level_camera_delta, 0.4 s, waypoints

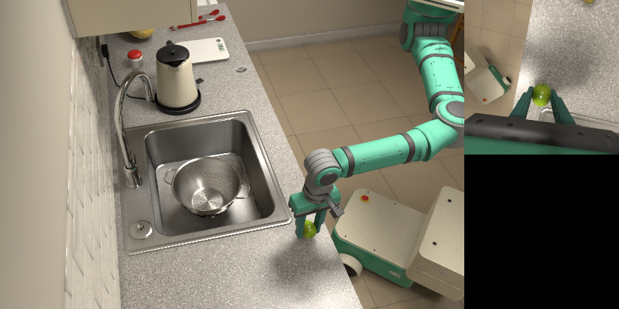R 216 1065 692, 0 100 0, -95 0 -31, 44. Camera 2018, 0 73 68, 100 0 0

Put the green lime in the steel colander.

R394474585500550500496
